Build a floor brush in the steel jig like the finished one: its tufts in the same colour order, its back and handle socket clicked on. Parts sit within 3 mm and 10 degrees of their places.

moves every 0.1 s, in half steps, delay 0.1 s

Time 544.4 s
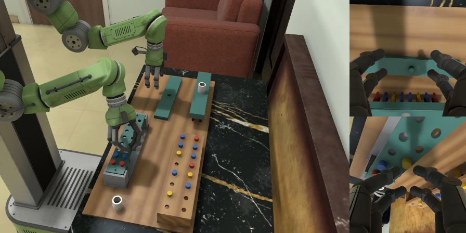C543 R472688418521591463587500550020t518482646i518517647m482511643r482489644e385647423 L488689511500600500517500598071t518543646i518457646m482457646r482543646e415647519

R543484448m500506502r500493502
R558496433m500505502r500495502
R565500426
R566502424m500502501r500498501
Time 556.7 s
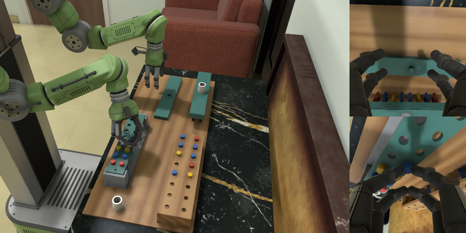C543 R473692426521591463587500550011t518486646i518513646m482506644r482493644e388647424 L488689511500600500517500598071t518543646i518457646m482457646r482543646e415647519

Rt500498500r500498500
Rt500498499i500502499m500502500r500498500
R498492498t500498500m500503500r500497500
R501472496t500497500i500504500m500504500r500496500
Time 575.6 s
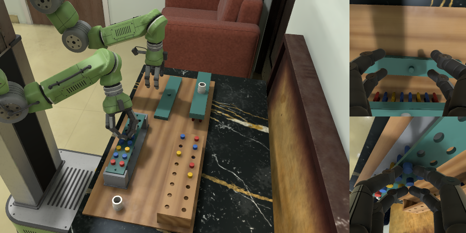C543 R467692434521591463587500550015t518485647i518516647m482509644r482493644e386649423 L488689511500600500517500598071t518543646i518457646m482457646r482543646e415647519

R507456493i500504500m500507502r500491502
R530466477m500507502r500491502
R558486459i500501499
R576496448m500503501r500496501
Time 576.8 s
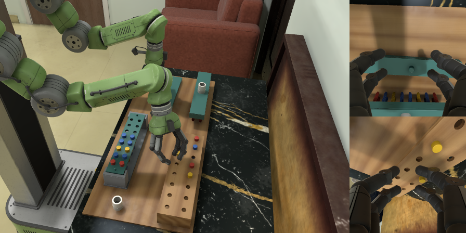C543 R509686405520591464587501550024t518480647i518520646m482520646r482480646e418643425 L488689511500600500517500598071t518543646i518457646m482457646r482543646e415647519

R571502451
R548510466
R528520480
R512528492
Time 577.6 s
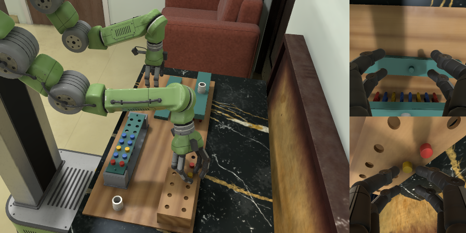C543 R524693395521591463587500550024t518480647i518520646m482520646r482480646e433636421 L488689511500600500517500598071t518543646i518457646m482457646r482543646e414647519

hold
R498500500t500506499i500496500m500495500r500504500
R498502500
Rt500506499i500496500r500504500
Rt500504500i500496500m500495500r500505500
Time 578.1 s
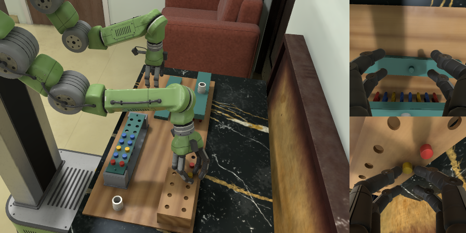C543 R524694395521591464587500550016t518485646i518517646m482516646r482483646e433636421 L488689511500600500517500598071t518543646i518457646m482457646r482543646e414647519

Ri500496500
R498494500t500501499i500497499m500497499r500502499
R498472500t500504498i500492497m500494497r500506497
R498446502t500506497i500491496m500493496r500507496
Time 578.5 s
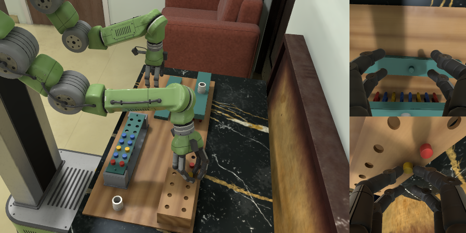C543 R524693395521591464587500550013t518486646i518515647m482512646r482487646e433636421 L488689511500600500517500598071t518543646i518457646m482457646r482543646e414647519

R498418502t500507497i500491496m500493497r500507497
R493406505i500492497r500504499
R471434526t500507498
R445472548
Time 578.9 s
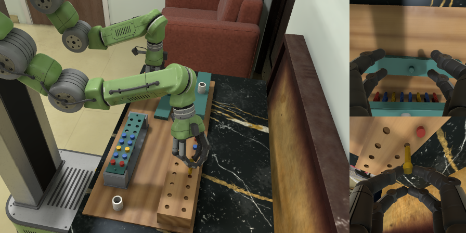C543 R523676396522591464587499550011t518487646i518514646m482506643r482493643e434634421 L488689511500600500517500598071t518543646i518457646m482457646r482543646e414647519

R431492561
R428498567
R428500569
R428502569
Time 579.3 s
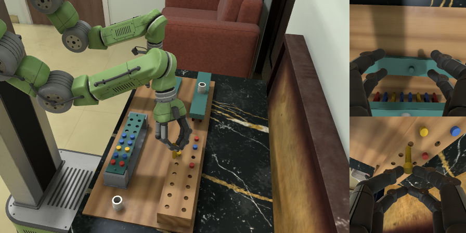C543 R508674410522591464586499550011t518488646i518515646m482506643r482493644e423639425 L488689511500600500517500598071t518543646i518457646m482457646r482543646e414647519

R426502569
R426502567
R426500567
R428500567
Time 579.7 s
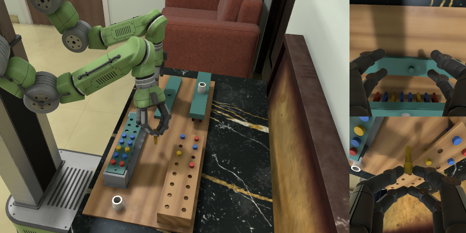C543 R493674424522590463587499550011t518488646i518515646m482506643r482493644e410643429 L488689511500600500517500598071t518543646i518457646m482457646r482543646e415647519

R428502567
R433504562
R450512546
R469518527
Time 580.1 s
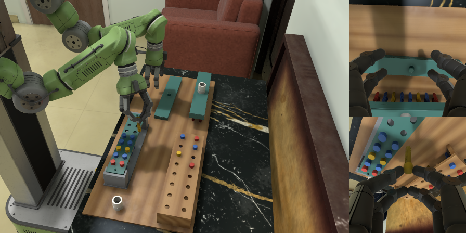C543 R478674438522590463586500550011t518488646i518515646m482506643r482493644e400644430 L488689511500600500517500598071t518543646i518457646m482457646r482543646e415647519

R486514512
hold
hold
hold
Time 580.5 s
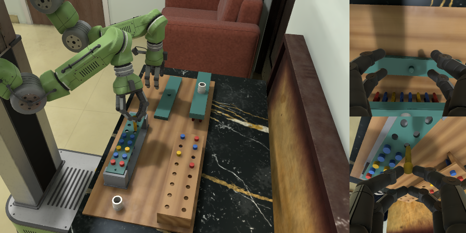C543 R476677441521591463587500550011t518488646i518515646m482506643r482493644e398645430 L489689511500600500517500598071t518543646i518457646m482457646r482543646e415647519

R494502499
R492508497
R494520497
R498534500
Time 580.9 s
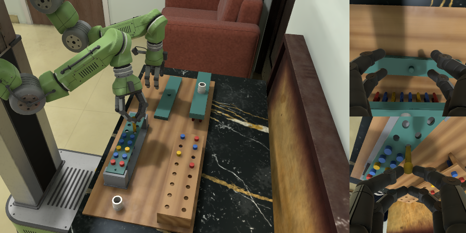C543 R475678440521591463587500550011t518488646i518515646m482506643r482493644e397646429 L488689511500600500517500598071t518543646i518457646m482457646r482543646e415647519

R500544500
R500550500
R498544500
R498530500
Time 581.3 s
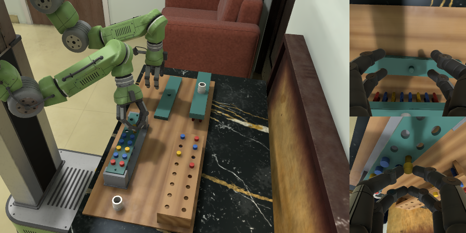C543 R475689440521591463587501550011t518488646i518515646m482506643r482493644e396648428 L489689511500600500517500598071t518543646i518457646m482457646r482543646e415647519

R498516500
hold
hold
hold
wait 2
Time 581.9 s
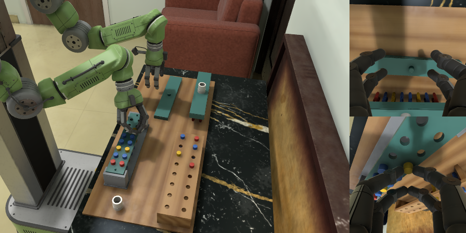C543 R475692440521591463587500550011t518488646i518515646m482506643r482493644e395649428 L488689511500600500517500598071t518543646i518457646m482457646r482543646e415647519

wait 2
R498500498t500503499i500496499m500499500r500501500
R498502498t500499500i500499500m500499500r500501500
R498502500i500501500m500501500r500499500
Rt500498500i500502500m500502500r500498500
Rt500498500i500502500m500503500r500497500
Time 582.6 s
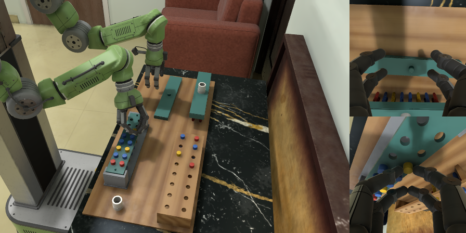C543 R475692440521591463587500550014t518486647i518516646m482507644r482492644e395649428 L488689511500600500517500598071t518543646i518457646m482457646r482543646e415647519

R498494500t500497500i500503500m500503500r500497500
R500474498t500496500i500504500m500507501r500493501
R507456493t500496500i500502500m500508502r500492502
R534466477m500508502r500493502
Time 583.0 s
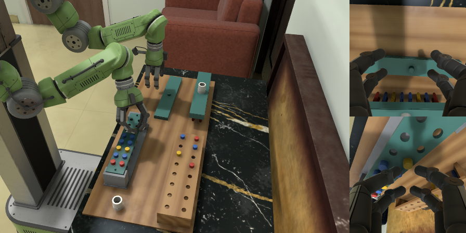C543 R476688440521591464587500550021t518482647i518519646m482512644r482487644e395648428 L488689511500600500517500598071t518543646i518457646m482457646r482543646e415647519

R561484464r500495502
R579496454m500504501
R586500450
R586502446r500499500
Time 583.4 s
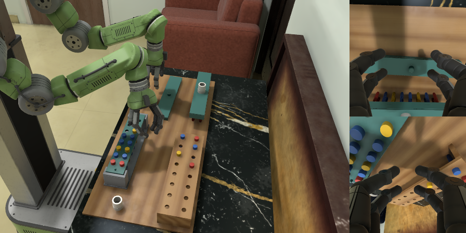C543 R490685432520591464587500550024t518480647i518520646m482519646r482481647e404646430 L488689511500600500517500598071t518543646i518457646m482457646r482543646e415647519

R586502448
R581502451
R574502456
R552510468
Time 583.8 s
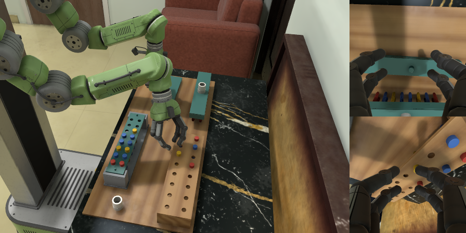C543 R508686421520591463587501550024t518480647i518520646m482519646r482481646e419642430 L488689511500600500517500598071t518543646i518457646m482457646r482543646e415647519

R530520481
R512528492
R502530498
R498520500
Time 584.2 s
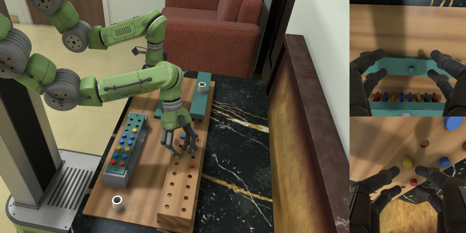C543 R515691417521591463587500550024t518480647i518520646m482519646r482481646e426640429 L489689511500600500517500598071t518543646i518457646m482457646r482543646e414647519

hold
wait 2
R498500500t500505500i500495500m500496500r500505500
R498502500
Rt500505500m500496500
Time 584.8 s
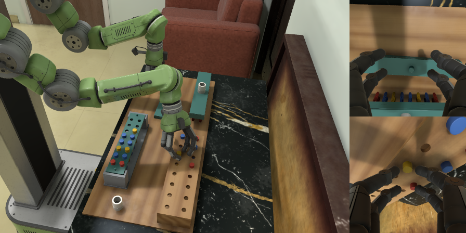C543 R515693417521591464587500550022t518481647i518519646m482519646r482481646e425640429 L488689511500600500517500598071t518543646i518457646m482457646r482543646e415647519

Rt500504500i500495500m500496500r500504500
Rt500501500i500499500m500499500r500501500
R498496500t500504498i500494498m500495498r500506498
R498474500t500507497i500490496m500492497r500509496
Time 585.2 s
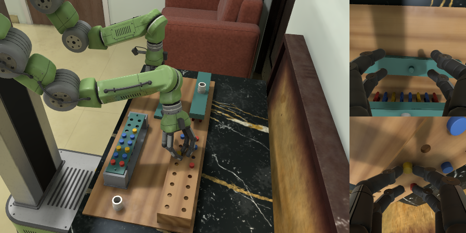C543 R515694417521591464587500550013t518486647i518515647m482514646r482486647e425640429 L488689511500600500517500598071t518543646i518457646m482457646r482543646e415647519

R498446500
R498418502t500507498i500490496m500494498r500506498
R491408503
R467434517i500490496
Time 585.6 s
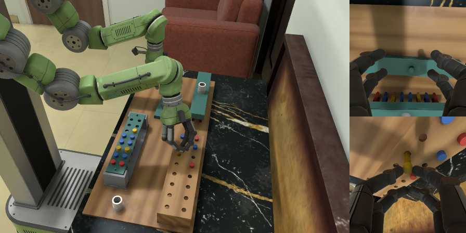C543 R515683417521591464587500550011t518487646i518514646m482508644r482494643e426639429 L489689511500600500517500598071t518543646i518457646m482457646r482543646e415647519

R438472532
R422492540
R416498543
R413500544
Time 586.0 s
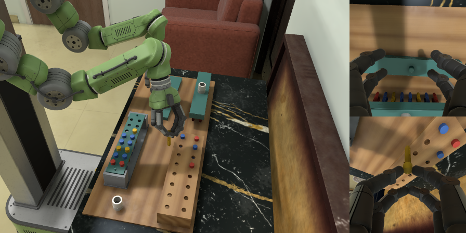C543 R504674423522591464586499550011t518487647i518514646m482508644r482494644e418641430 L488689511500600500517500598071t518543646i518457646m482457646r482543646e415647519

R413502544
R413502544
R416502543
R418502543
